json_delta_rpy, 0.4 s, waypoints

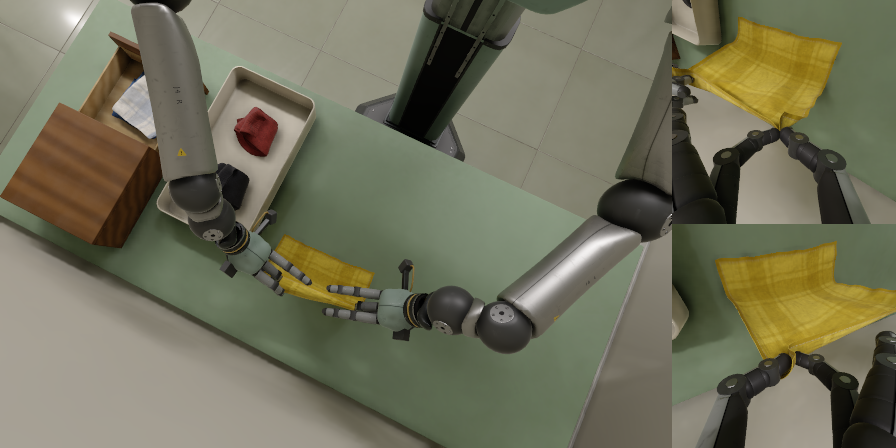R 685 -143 955, 23 40 -89, -1 91 41, 0, tips 0 -1 139, 23 99 132, 0 16 145, -23 49 147. L 657 88 974, 31 -41 -86, -17 87 -47, 0, tips 0 4 145, 23 -102 129, 0 -12 144, -23 -104 128. Base. Camera 622 -5 1783, -12 -6 -99, -46 89 0

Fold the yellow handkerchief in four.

{"right": {"position": {"x": 24.0, "y": 1.0, "z": -29.4}, "rotation": {"roll": -4.2, "pitch": 0.8, "yaw": 3.9}, "thumb": {"thumb_x": 0.0, "thumb_y": 3.9, "thumb_z": -2.0}, "index": {"index_x": 0.0, "index_y": -0.1, "index_z": 0.1}, "middle": {"middle_x": 0.0, "middle_y": -14.6, "middle_z": -6.1}, "ring": {"ring_x": 0.0, "ring_y": 0.4, "ring_z": 0.0}}, "left": {"position": {"x": 19.2, "y": -0.2, "z": -30.3}, "rotation": {"roll": 2.2, "pitch": 1.9, "yaw": -1.9}, "thumb": {"thumb_x": 0.0, "thumb_y": -11.0, "thumb_z": -5.5}, "middle": {"middle_x": 0.0, "middle_y": 14.3, "middle_z": -6.4}, "ring": {"ring_x": 0.0, "ring_y": -0.5, "ring_z": 0.4}}, "base": {"forward": -0.2, "left": 0.0, "turn_left": 0.0}}
